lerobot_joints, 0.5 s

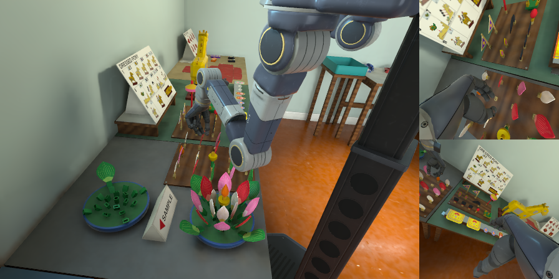R joints 0 105 98 110 -74 -103 -133, 362 -401 328, 0 0 -100, 91 42 0, 96, tips 15 -12 123, 21 106 124, 4 106 125, -13 107 122, -28 104 102. L joints -18 16 -2 95 -4 -95 20, 436 75 126, -35 -3 -94, -94 -1 35, 18, tips 14 -30 124, 24 -64 125, 6 -63 125, -10 -40 66, -21 -39 59. Torso joints 634. Base. Camera -132 666 604, 57 -63 -53, -72 -69 5
{"right_j1.pos": -0.2, "right_j2.pos": 105.0, "right_j3.pos": 98.4, "right_j4.pos": 110.2, "right_j5.pos": -74.3, "right_j6.pos": -102.7, "right_j7.pos": -132.7, "right_grip.pos": 100, "right_thumb_x.pos": 15.0, "right_thumb_y.pos": -12.0, "right_thumb_z.pos": 123.1, "right_index_x.pos": 21.1, "right_index_y.pos": 105.7, "right_index_z.pos": 124.2, "right_middle_x.pos": 4.0, "right_middle_y.pos": 106.3, "right_middle_z.pos": 125.3, "right_ring_x.pos": -12.5, "right_ring_y.pos": 106.7, "right_ring_z.pos": 121.6, "right_little_x.pos": -28.1, "right_little_y.pos": 104.4, "right_little_z.pos": 102.2, "left_j1.pos": -17.8, "left_j2.pos": 16.5, "left_j3.pos": -2.0, "left_j4.pos": 94.7, "left_j5.pos": -3.7, "left_j6.pos": -95.1, "left_j7.pos": 20.2, "left_grip.pos": 19, "left_thumb_x.pos": 14.5, "left_thumb_y.pos": -30.4, "left_thumb_z.pos": 124.2, "left_index_x.pos": 23.8, "left_index_y.pos": -63.8, "left_index_z.pos": 125.5, "left_middle_x.pos": 6.5, "left_middle_y.pos": -63.3, "left_middle_z.pos": 124.8, "left_ring_x.pos": -9.7, "left_ring_y.pos": -40.1, "left_ring_z.pos": 66.0, "left_little_x.pos": -21.0, "left_little_y.pos": -39.1, "left_little_z.pos": 59.4, "t1.pos": 634.2, "forward.pos": 0.0, "left.pos": 0.0, "turn_left.pos": 0.0}

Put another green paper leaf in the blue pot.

{"right_j1.pos": -0.3, "right_j2.pos": 105.0, "right_j3.pos": 98.4, "right_j4.pos": 110.2, "right_j5.pos": -74.2, "right_j6.pos": -102.6, "right_j7.pos": -132.6, "right_grip.pos": 100, "right_thumb_x.pos": 14.9, "right_thumb_y.pos": -12.0, "right_thumb_z.pos": 123.1, "right_index_x.pos": 21.1, "right_index_y.pos": 105.6, "right_index_z.pos": 124.3, "right_middle_x.pos": 3.9, "right_middle_y.pos": 106.3, "right_middle_z.pos": 125.3, "right_ring_x.pos": -12.6, "right_ring_y.pos": 106.7, "right_ring_z.pos": 121.6, "right_little_x.pos": -28.2, "right_little_y.pos": 104.3, "right_little_z.pos": 102.2, "left_j1.pos": -31.2, "left_j2.pos": -16.5, "left_j3.pos": -12.4, "left_j4.pos": 118.6, "left_j5.pos": -29.9, "left_j6.pos": -73.4, "left_j7.pos": 69.9, "left_grip.pos": 19, "left_thumb_x.pos": 14.5, "left_thumb_y.pos": -30.3, "left_thumb_z.pos": 124.2, "left_index_x.pos": 23.8, "left_index_y.pos": -63.1, "left_index_z.pos": 125.5, "left_middle_x.pos": 6.5, "left_middle_y.pos": -62.8, "left_middle_z.pos": 124.8, "left_ring_x.pos": -9.8, "left_ring_y.pos": -40.2, "left_ring_z.pos": 66.0, "left_little_x.pos": -21.6, "left_little_y.pos": -38.9, "left_little_z.pos": 59.4, "t1.pos": 634.3, "forward.pos": 0.0, "left.pos": -0.1, "turn_left.pos": 0.0}
